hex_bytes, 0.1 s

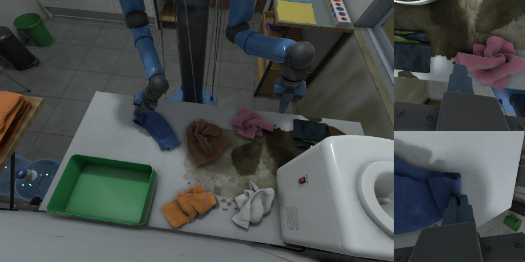R -268 733 477, -59 81 -3, -81 -59 -3, 5. L 348 587 402, 15 97 -20, -93 20 29, 0. Base. Camera 1540, 2 89 46, 100 -2 0

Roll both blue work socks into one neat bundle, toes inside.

8017EE7F971680A804FFF800800800800800800FFE800800800
